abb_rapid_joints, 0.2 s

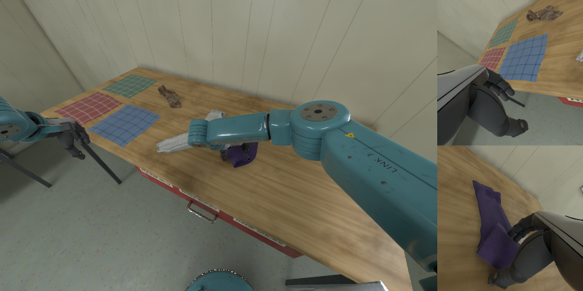R joints 91 1 -108 70 -121 106 -38, 550 -103 830, 6 -15 -99, 34 -93 16, 74, tips 15 3 125, 21 92 126, 4 91 125. L joints 97 75 -89 116 56 -71 65, 516 380 952, 0 0 -100, -95 -30 1, 50, tips 15 -14 124, 21 -79 125, 4 -79 125. Torso joints 261. Base. Head -5 48. Camera 165 -7 1314, 67 -6 -74, -9 -100 0
T_ROB_R: MoveAbsJ [90.6,1.1,-108.4,70.0,-120.9,106.2,-38.3], vmax, fine, tool0;
T_ROB_R: g_MoveTo 73.7;
T_ROB_R: Set_thumb [15.3,2.9,124.7];
T_ROB_R: Set_index [20.8,92.0,125.6];
T_ROB_R: Set_middle [3.9,91.1,125.1];
T_ROB_L: MoveAbsJ [96.7,75.3,-89.0,116.3,56.0,-70.7,64.6], vmax, fine, tool0;
T_ROB_L: g_MoveTo 49.9;
T_ROB_L: Set_thumb [14.8,-14.3,124.4];
T_ROB_L: Set_index [21.1,-79.1,125.2];
T_ROB_L: Set_middle [3.9,-79.3,125.3];
Set_torso [261.3];
Set_base [0.0,0.0,0.0];
Set_head [-5.0,48.1];

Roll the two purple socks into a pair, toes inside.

T_ROB_R: MoveAbsJ [90.5,3.3,-107.1,71.5,-120.1,104.1,-38.7], vmax, fine, tool0;
T_ROB_R: g_MoveTo 67.9;
T_ROB_R: Set_thumb [15.3,7.9,124.7];
T_ROB_R: Set_index [20.8,89.0,125.6];
T_ROB_R: Set_middle [3.9,88.1,125.1];
T_ROB_L: g_MoveTo 50.1;
T_ROB_L: Set_thumb [14.9,-14.0,124.4];
T_ROB_L: Set_index [21.0,-79.0,125.2];
T_ROB_L: Set_middle [4.0,-78.9,125.3];
Set_base [0.1,0.2,0.0];
